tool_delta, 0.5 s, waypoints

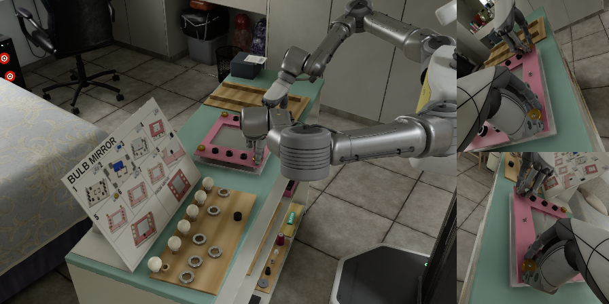R 164 864 1383, 1 100 1, -75 1 -66, 16, tips 16 34 134, 26 68 135, 5 65 134, -11 47 60. L 90 864 1163, 0 100 0, -8 0 -100, 16, tips 16 -33 134, 26 -64 135, 8 -68 136, -11 -46 60. Base. Camera 1740, 0 59 81, 100 1 0

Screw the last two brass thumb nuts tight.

R501500499499500558486t501528489i496482493m501489495r500500500 L498500500501500558485t503468487i497514494m498517492r500501501 B500500500
